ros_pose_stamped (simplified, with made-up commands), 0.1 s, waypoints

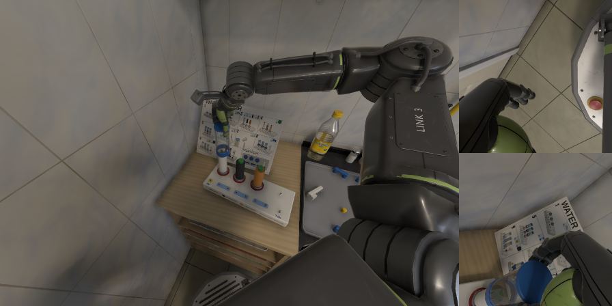R 522 -202 1115, -1 -1 -100, 100 -1 -1, 49, tips 15 14 124, 24 78 125, 7 78 126, -10 43 56, -22 42 51. L 28 257 487, -76 -24 -61, -39 -59 71, 96, tips 15 12 123, 21 -106 124, 4 -106 125, -13 -107 122, -28 -104 102. Base. Head -25 45. Camera 96 -35 1445, 64 -30 -71, -42 -91 0
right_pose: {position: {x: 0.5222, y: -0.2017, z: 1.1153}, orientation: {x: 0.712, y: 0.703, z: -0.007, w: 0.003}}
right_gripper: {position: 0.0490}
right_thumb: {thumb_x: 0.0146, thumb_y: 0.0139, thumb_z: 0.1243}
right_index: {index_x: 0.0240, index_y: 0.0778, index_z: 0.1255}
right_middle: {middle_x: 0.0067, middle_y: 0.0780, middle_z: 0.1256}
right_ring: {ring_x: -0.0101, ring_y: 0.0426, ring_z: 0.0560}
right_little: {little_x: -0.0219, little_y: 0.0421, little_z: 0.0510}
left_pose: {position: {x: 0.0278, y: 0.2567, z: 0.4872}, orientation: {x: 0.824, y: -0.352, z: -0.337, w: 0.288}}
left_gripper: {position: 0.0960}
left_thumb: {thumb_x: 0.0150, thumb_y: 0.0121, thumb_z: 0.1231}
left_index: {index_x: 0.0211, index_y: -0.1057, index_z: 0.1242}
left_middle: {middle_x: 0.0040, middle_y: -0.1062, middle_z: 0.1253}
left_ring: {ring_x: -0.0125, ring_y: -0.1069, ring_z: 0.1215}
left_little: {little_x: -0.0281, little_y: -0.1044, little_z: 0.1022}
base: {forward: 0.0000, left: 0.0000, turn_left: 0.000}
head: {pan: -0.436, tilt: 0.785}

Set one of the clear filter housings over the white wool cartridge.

right_pose: {position: {x: 0.5206, y: -0.1953, z: 1.0977}, orientation: {x: 0.706, y: 0.708, z: -0.005, w: 0.003}}
right_gripper: {position: 0.0344}
right_thumb: {thumb_x: 0.0156, thumb_y: 0.0349, thumb_z: 0.1205}
right_index: {index_x: 0.0228, index_y: 0.0674, index_z: 0.1233}
right_middle: {middle_x: 0.0063, middle_y: 0.0664, middle_z: 0.1223}
right_ring: {ring_x: -0.0105, ring_y: 0.0421, ring_z: 0.0564}
right_little: {little_x: -0.0216, little_y: 0.0421, little_z: 0.0511}
left_pose: {position: {x: 0.0278, y: 0.2566, z: 0.4874}, orientation: {x: 0.824, y: -0.352, z: -0.337, w: 0.289}}
base: {forward: 0.0000, left: 0.0000, turn_left: 0.001}
head: {pan: -0.434, tilt: 0.785}
